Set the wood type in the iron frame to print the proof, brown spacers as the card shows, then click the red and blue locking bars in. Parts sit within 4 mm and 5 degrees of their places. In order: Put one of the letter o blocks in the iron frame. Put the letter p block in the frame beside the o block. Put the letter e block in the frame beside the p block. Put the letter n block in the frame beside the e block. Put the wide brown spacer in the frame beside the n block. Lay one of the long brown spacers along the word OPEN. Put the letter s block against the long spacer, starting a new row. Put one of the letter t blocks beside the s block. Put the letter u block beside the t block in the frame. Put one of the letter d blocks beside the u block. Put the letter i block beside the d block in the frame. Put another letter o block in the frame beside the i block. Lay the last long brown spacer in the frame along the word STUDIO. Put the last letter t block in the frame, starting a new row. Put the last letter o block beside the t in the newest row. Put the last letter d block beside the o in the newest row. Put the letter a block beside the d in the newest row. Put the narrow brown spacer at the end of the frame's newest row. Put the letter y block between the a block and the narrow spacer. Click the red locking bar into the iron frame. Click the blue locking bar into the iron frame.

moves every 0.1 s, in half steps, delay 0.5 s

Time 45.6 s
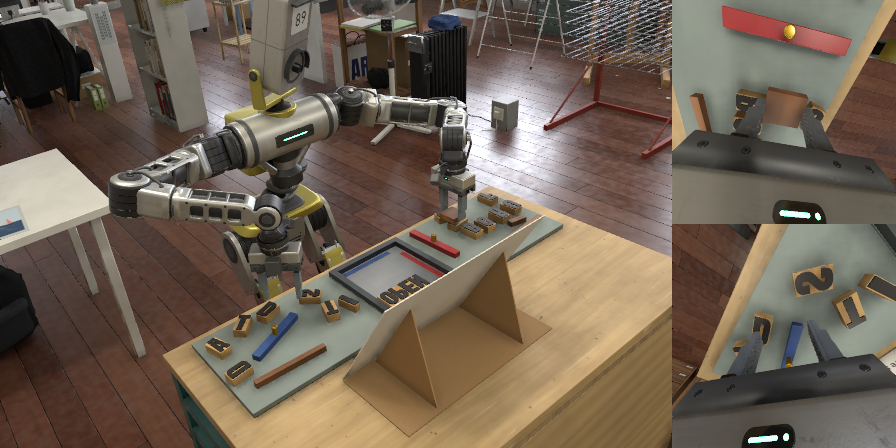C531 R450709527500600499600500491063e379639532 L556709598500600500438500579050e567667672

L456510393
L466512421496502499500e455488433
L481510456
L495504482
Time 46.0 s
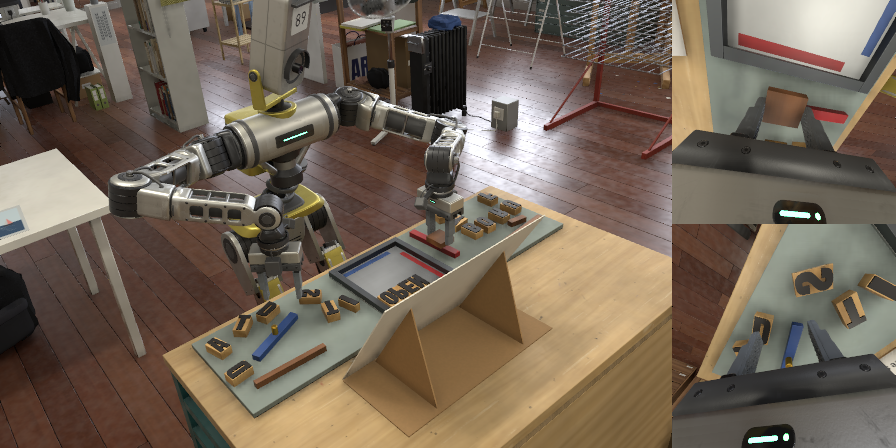C531 R450709527500600499600500491063e379639532 L543709570499600501439499579050e561670642

hold
hold
hold
L500506500501500501500
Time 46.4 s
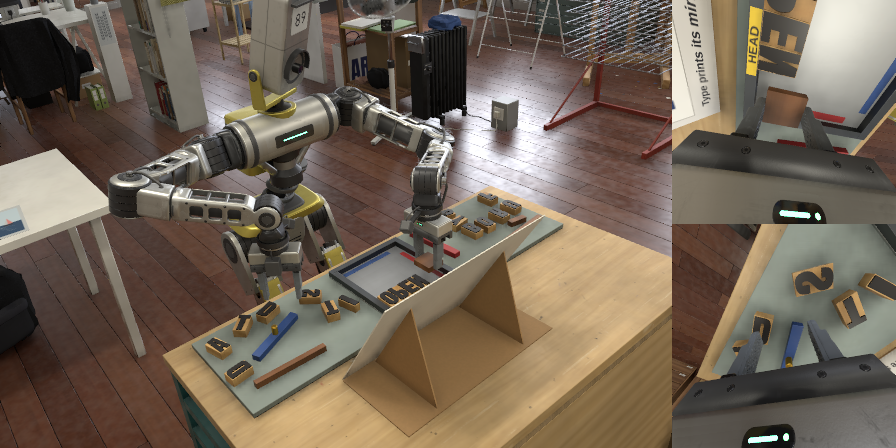C531 R450709527500600499600500491063e379639532 L534711550500600500439500580050e549668621

L499514501
L499526501
L501534501
L500528500
L499520499
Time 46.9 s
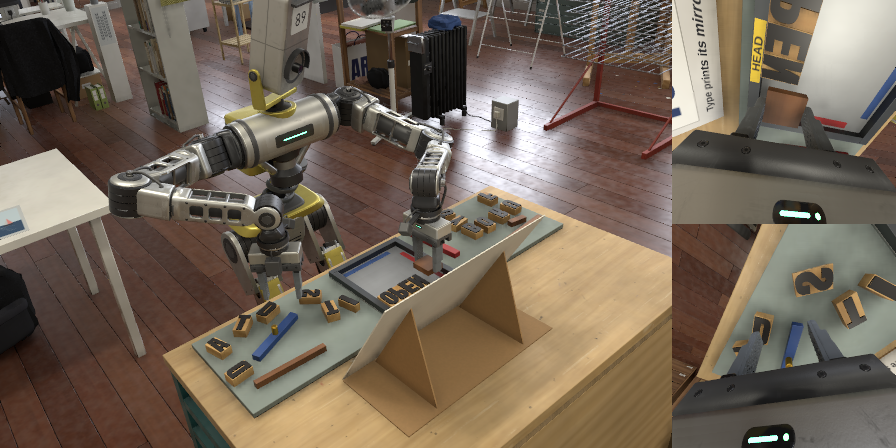C531 R450709527500600499600500491063e379639532 L534711549500600499440500580050e548668619

L496508496
L493502493
L494500495
hold
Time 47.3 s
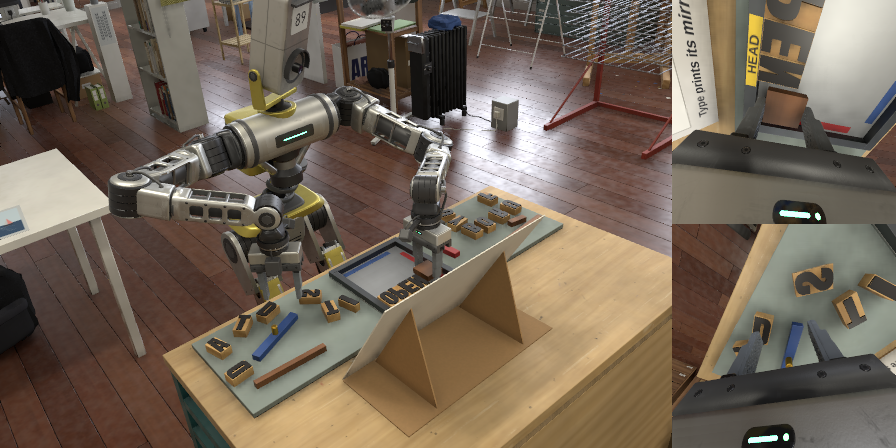C531 R450709527500600499600500491063e379639532 L534716549500600500440500580050e548670620

L500502500
hold
hold
L500502500501500499510
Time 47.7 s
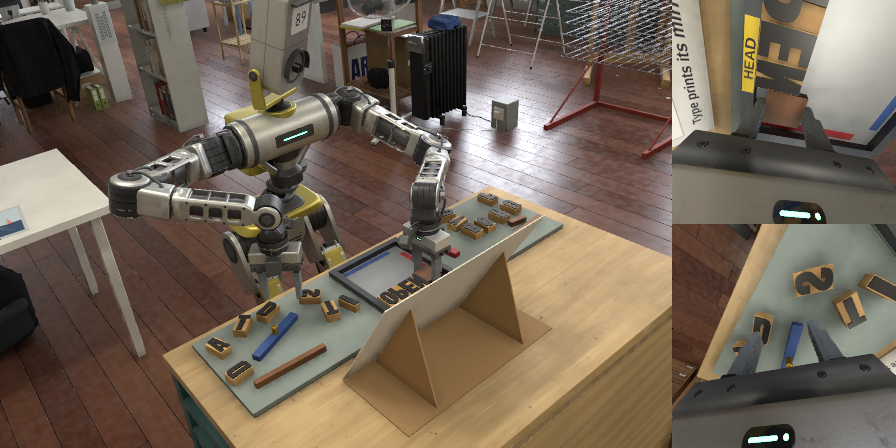C531 R450709527500600499600500491063e379639532 L533719549499600500440499580050e547671619

L500502500500500500503
L500494500500500500500
L500480500
L499464499
L500452500
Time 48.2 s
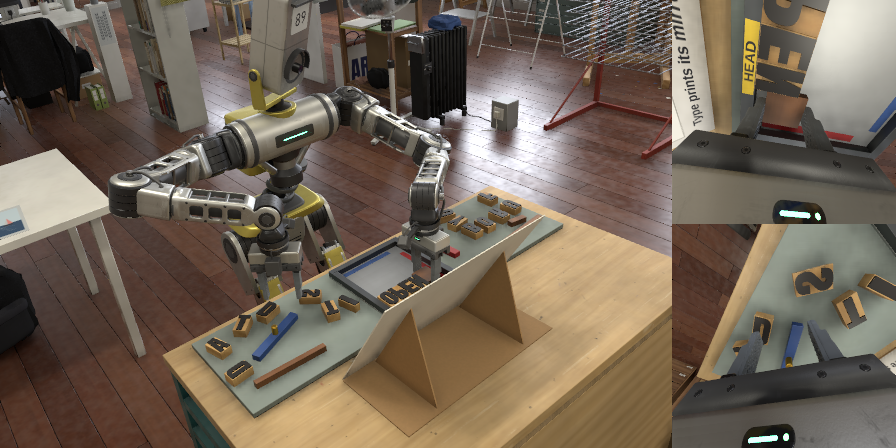C531 R450709527500600499600500491063e379639532 L533719549500600500440500580050e547671619

L510458507
L528476520
L556492537500498500500
L587500556501496501500e546496560
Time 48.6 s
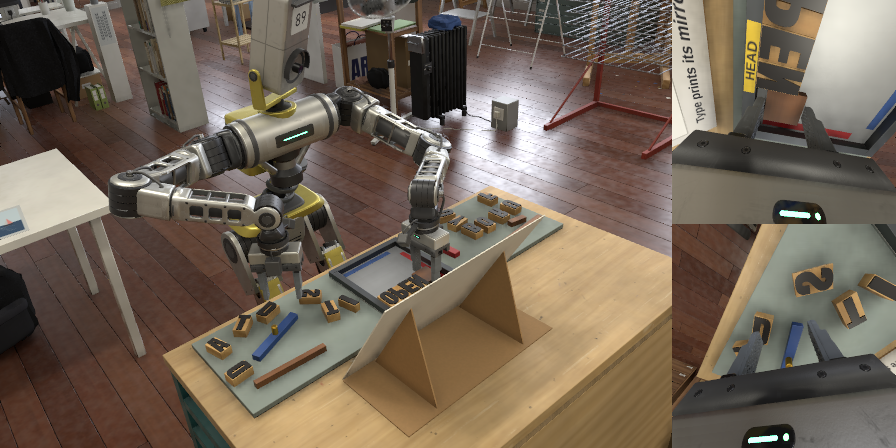C531 R450709527500600499600500491063e379639532 L533717549500600500439500580053e547671619

L607500569501496501500e551494575
L616500574500494500500e547496580
L615500576e540494578
L615500576500496500500
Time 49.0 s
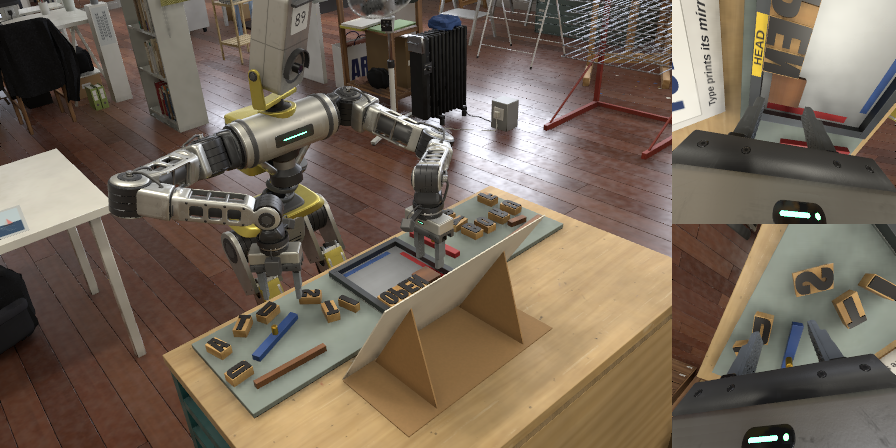C531 R450709527500600499600500491063e379639532 L537709551500600500439500580053e549667620

L618500576500494500500
L618500576
L612500573501496499500
L604500569501494499500
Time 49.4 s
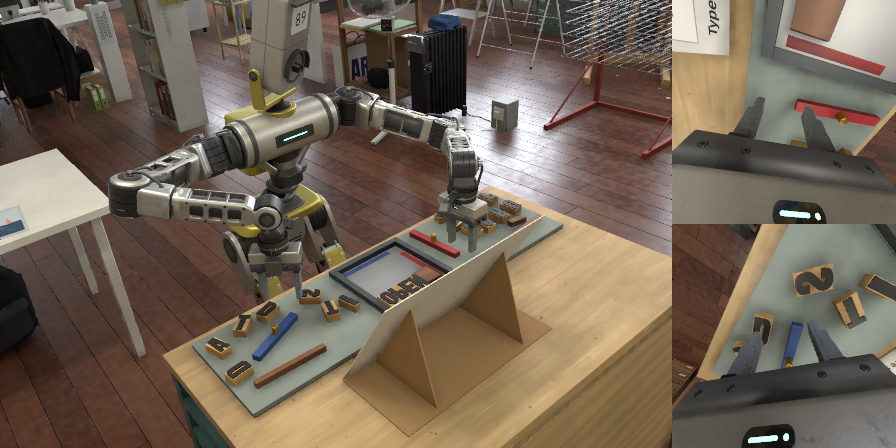C531 R450709527500600499600500491063e379639532 L560709566500600500436500577053e559667635

L584500553
L553500534500498500500
L526500516
hold
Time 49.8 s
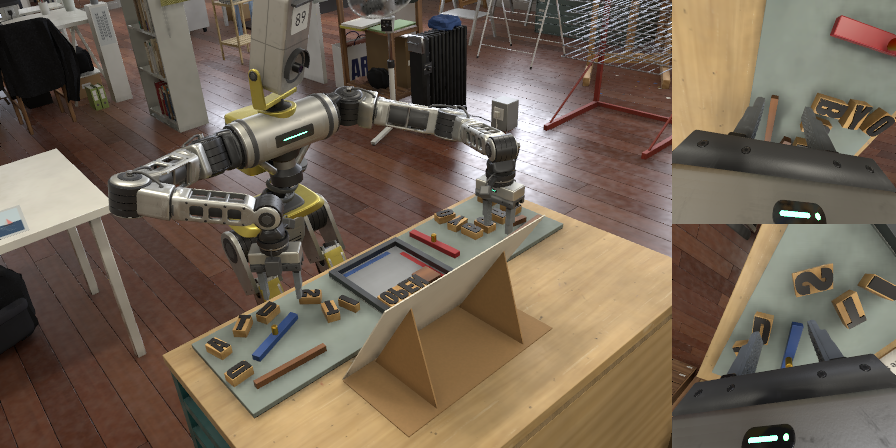C531 R450709527500600499600500491063e379639532 L585709582499600500434500575053e565665649

hold
hold
hold
L497500500500500500473
